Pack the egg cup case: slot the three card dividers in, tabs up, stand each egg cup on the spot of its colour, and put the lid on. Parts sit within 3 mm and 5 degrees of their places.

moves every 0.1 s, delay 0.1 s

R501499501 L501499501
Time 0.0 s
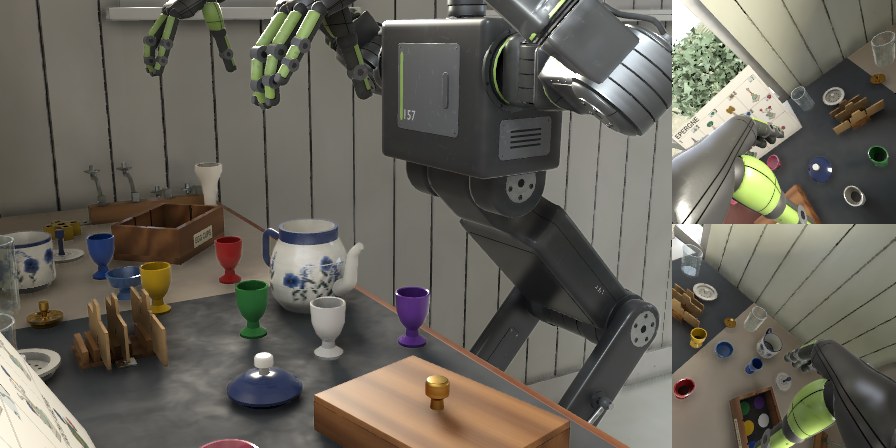C514 R445514551501600500414501449096t515488623i521606624m504606625r487607622l472604602e462465641 L495515449500600500586500552096t515512623i521394624m504394625r487393622l472396602e574514449

hold
Li501500500r500511501l500502501
Li502500500m501500500r500542494l502524507
R500499502 Li502500500m502500500r502563467l506554496
Lr503549448l507560467
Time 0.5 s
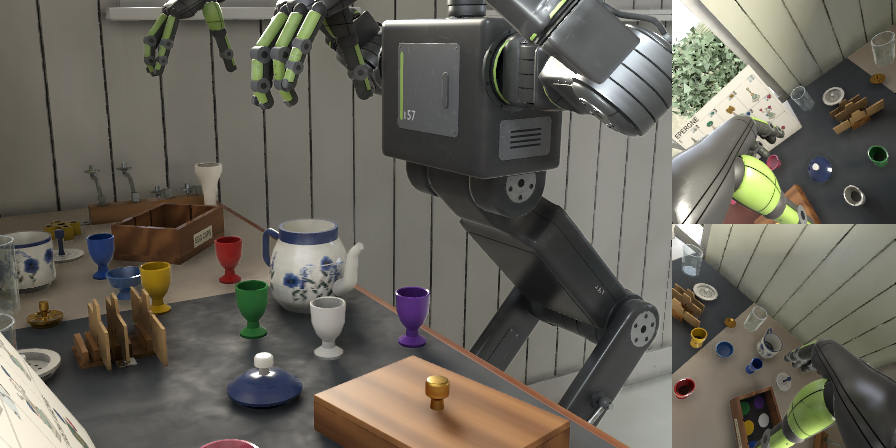C514 R445514550501600500414501449096t515488623i521606624m504606625r487607622l472604602e462465641 L495516448500600500586499552096t515512623i523395624m505394625r487426619l473413608e575514448

Ll504536455
Ll501509467
Ll500499486
L500498502t500499500i500501500m500501500r500499495l501499494
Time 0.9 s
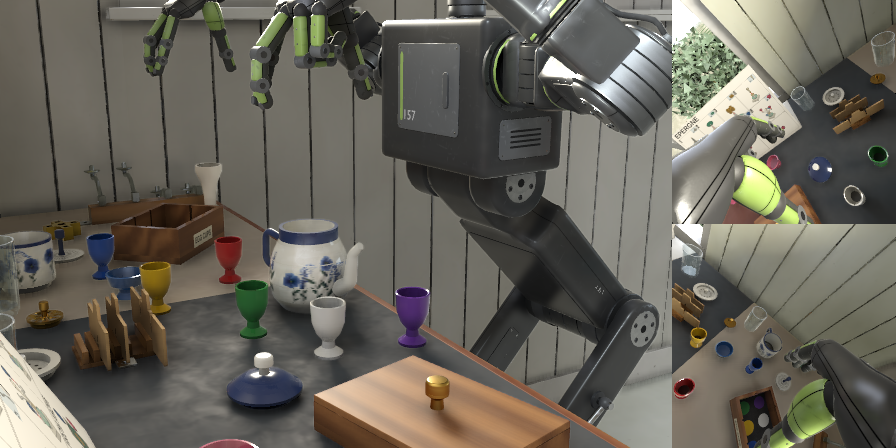C514 R445514551501600500414501449096t515488623i521606624m504606625r487607622l472604602e462465641 L495516448500600500586499552096t515512623i523394624m506394625r490461571l478462564e575514448

R493499503 L492498504t500488501i500515501m500512500
R481499506500501500500 L480499508t500488501
R469500510500503500500 L467499512499501501500t500486501i501512500m500512500
R461500512499505500500 L458499515t500488500i501511500m500512500
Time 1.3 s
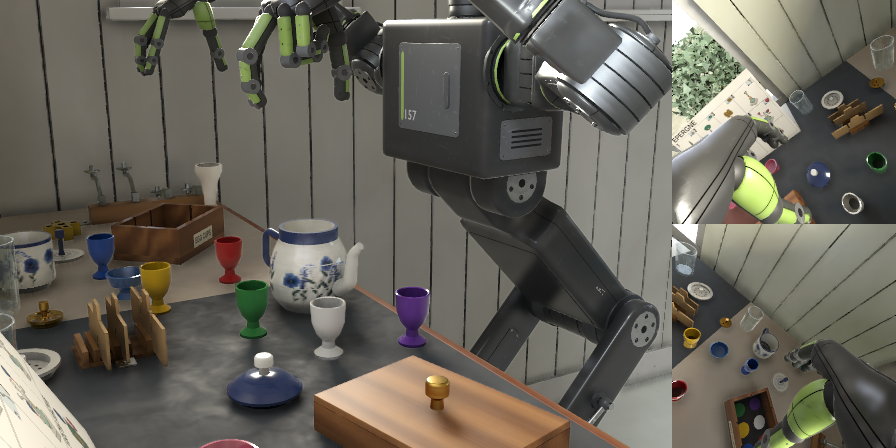C514 R440514552501600501413501450096t515488623i521606624m504606625r487607622l472604602e462467642 L490516450500600500586500552079t515501624i523409625m506405625r490460566l479461560e570513449

R457499513499505500500 L455498516499501501500t500487500i500512500m500512500
R457499514500505501500e495507502 L455499516499501501500t500487500i500512500m501512500
R457499513500506501500e496505499 L457505516499501502500t500489500i500512500m501512500
R457499513500506501500 L459514515499502502500t500490500i500512500m500512500
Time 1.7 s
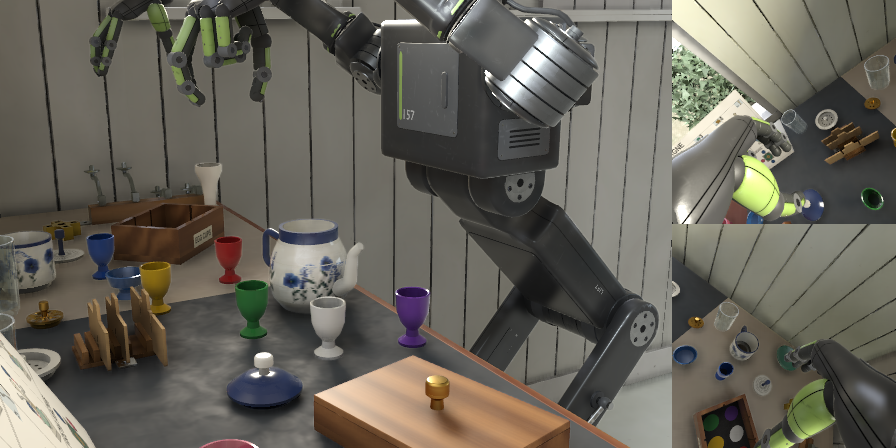C514 R421514557501600500410501457096t515488623i521606624m504606625r487607622l472604602e459471643 L469516456499600499586501550048t515485625i524423625m506420625r490460566l479461560e553512452

R457499512500505501500 L465526512499502502500t500491500i500512500m500512500
R457500512500505500500 L471535509499501502500t500490500i500511500m500512500
R460501511500505500500 L478542507499501502500t500490500i500506500m500508500
R465501510 L484544506499501502500t500496500i500504500m500506500
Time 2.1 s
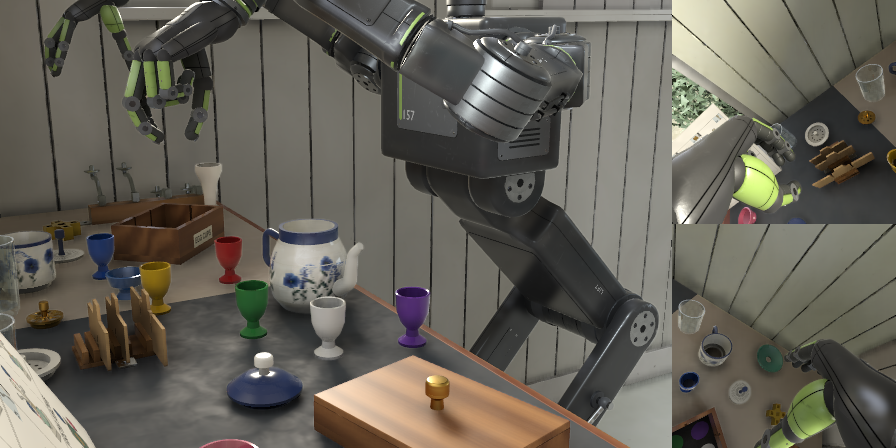C514 R401515562501600500407501464096t515488623i521606624m504606625r487607622l472604602e456474641 L454529461497600498588503548021t515473625i524438626m507436626r490460566l479461560e543516456

R477500507 L488545506499501502500t500496500e501521501
R492499503 L489546505499502502500t500497499i500502499m500502499
R500498501 L489545504t501490497i499505498m500504498r500500498l500500499
L489544504500501501500t500497499i499501499m500502499r500500499l499500500
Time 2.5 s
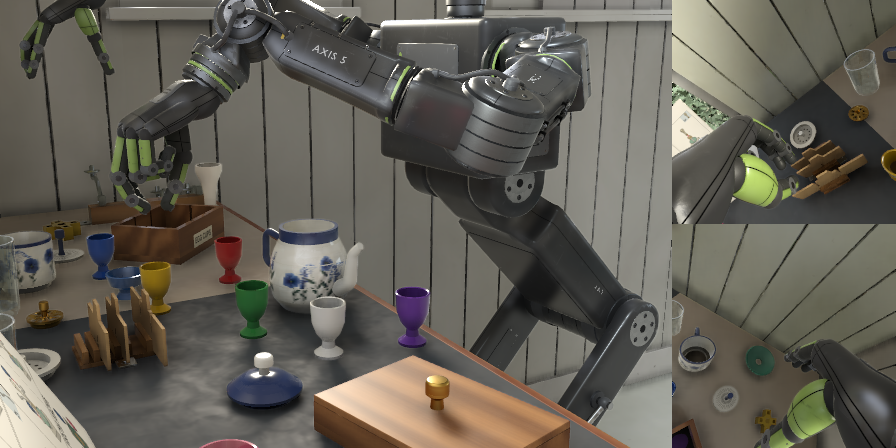C514 R393515564501600500406501465096t515488623i521606624m504606625r487607622l472604602e454477639 L448549463495600497589506546011t515467624i524442625m506440625r490460566l479461559e543526457

L492539504t500494498i499502499m500503499r500499498l500500499
L496531502500500501500t500492497i499504499m499505498r500500497l501500497
L499519500t501491497r500500497l501499497
L501507500t501495498r500500497l501499497
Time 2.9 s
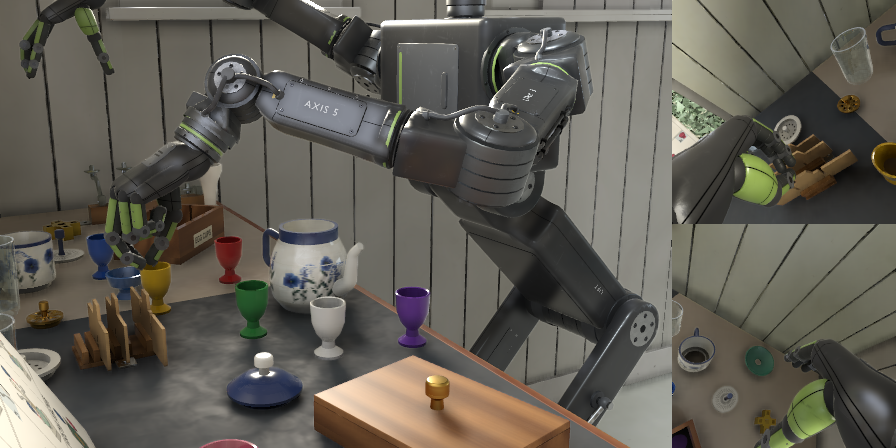C514 R393515564501600500406501466096t515488623i521606624m504606625r487607622l472604602e454477639 L445565464494600497589506546000t516458621i523446624m506446623r490460563l479461557e542534459

Lt499509504i501495502m501494503r500500502l500500502
Lr500499504l500500503
hold
Lr500500502l500500502
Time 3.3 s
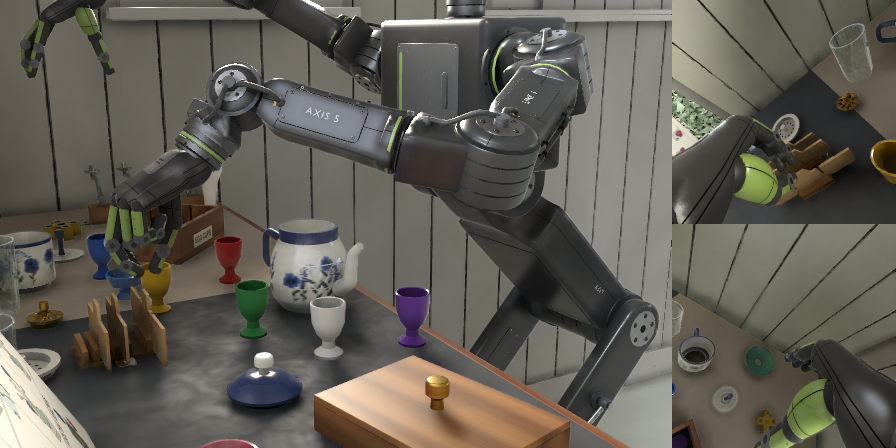C514 R393515564500600500406500466096t515488623i521606624m504606625r487607622l472604602e454477639 L445566464494600497589507546008t515464624i523442625m507441625r490459565l479461558e543535459

L501498500
R502498500 L502497500
hold
hold
hold
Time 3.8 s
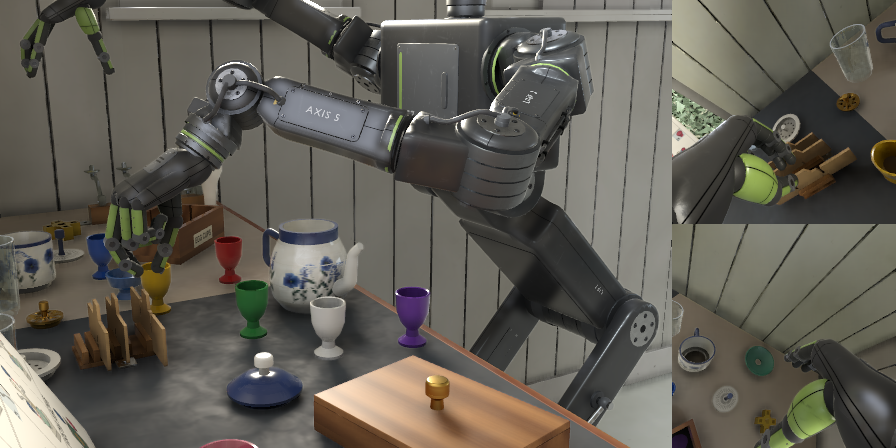C514 R393515564500600500406500466096t515488623i521606624m504606625r487607622l472604602e454477639 L445565464494600497589507546010t515466625i523441625m507441625r490460566l479461560e543535459

L500504499
L499510498
L500515498
L501516500
L501513500
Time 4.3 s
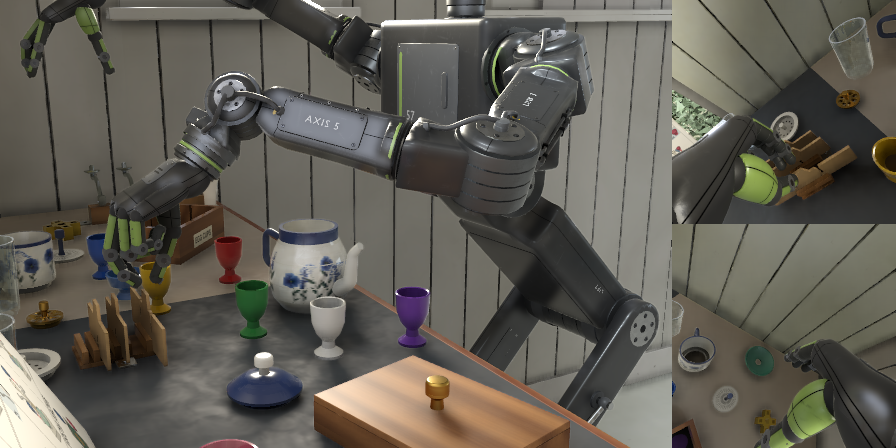C514 R393515564500600500406500466096t515488623i521606624m504606625r487607622l472604602e454477639 L444569463494600497589507546010t515466625i523441625m507441625r490460566l479461560e543537459

L501509500
hold
L501500501
hold
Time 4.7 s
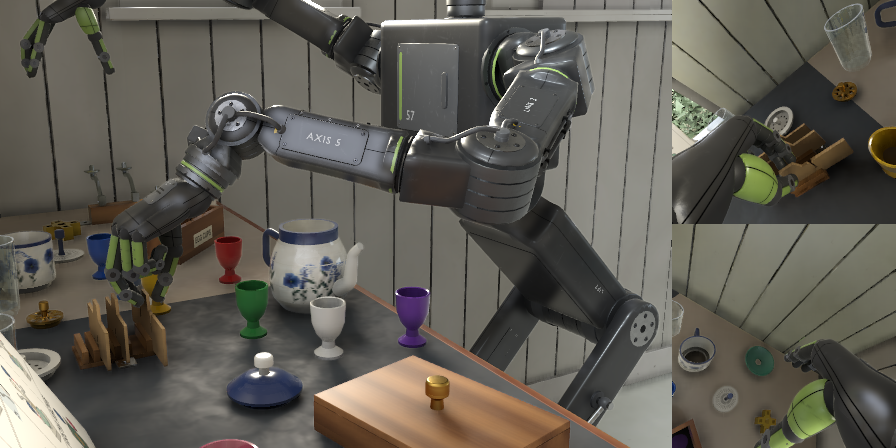C514 R393515564500600500406500466096t515488623i521606624m504606625r487607622l472604602e454477639 L445574463494600497589507546010t515466625i523441625m507441625r490460566l479461560e544539460

hold
L500499500t500494500i500505500m500506500
hold
Lt500494500i500506500m500506500
L501497500t501496499i500502499m499502499
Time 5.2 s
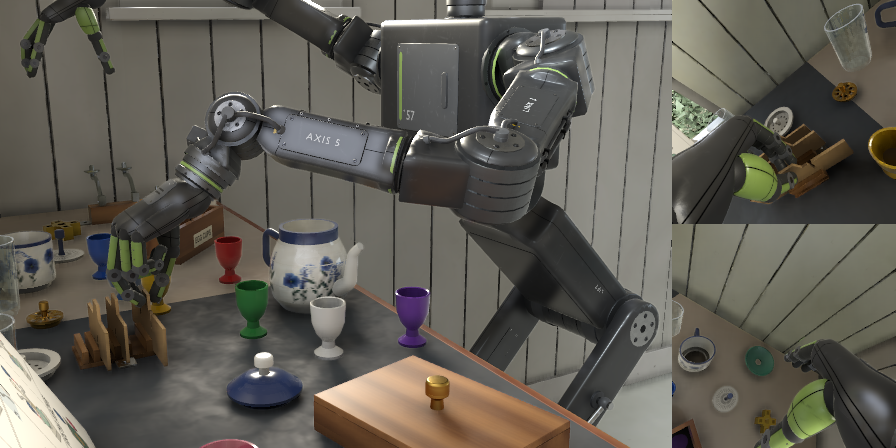C514 R393515564500600500406500466096t515488623i521606624m504606625r487607622l472604602e454477639 L444574463494600496589507546002t515462625i524445626m507445626r490460566l479461560e543539460

L501492500t501488496i499505498m499505497r500500498l500500498e500493498
L501484500t502480491i498508496m499508495r500500497
L501475500t502479491i498510496m499510495l501500497
R502499500 L501470500t503479491i497511496m499511495r500500497
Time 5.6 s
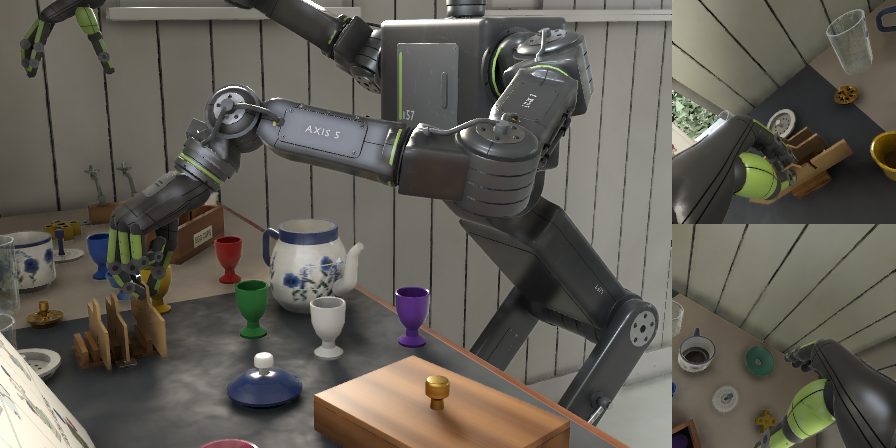C514 R393515564500600500406500466096t515488623i521606624m504606625r487607622l472604602e454477639 L444571463494600496589507546000t515460624i524446625m506446625r491460564l479461558e543537459

L501470501499501500500l501499498
L501473500r499500497l500500498
L501484500500500500500i498511495m500510495r499500497l500500498
hold
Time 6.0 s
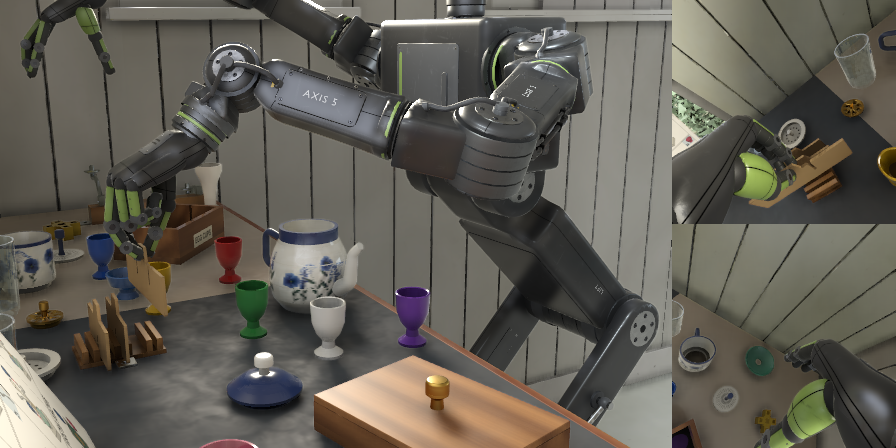C514 R393515564500600500406500466096t515488623i521606624m504606625r487607622l472604602e454477639 L444559463494600496589507545000t515460624i523446626m506447625r490460561l479460555e541532459

Lt502479491r500499497l500499498
hold
L501498503
L499496514500501500500r500499498l500499498
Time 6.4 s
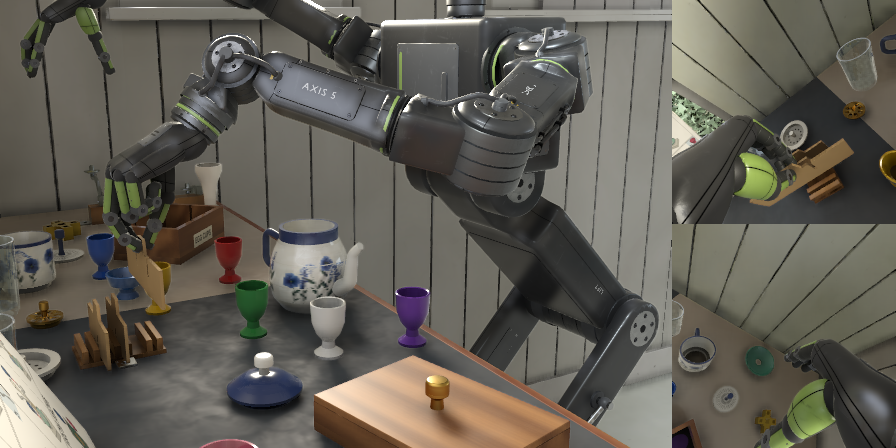C514 R393515564500600500406500466096t515488623i521606624m504606625r487607622l472604602e454477639 L444558463494600496589507545000t515460624i523446625m507447625r490459558l478459553e541531459

L497494527500502500500
L496492539500506500500
L495491546500509500500r500498499
L494492550500511501500e483496510
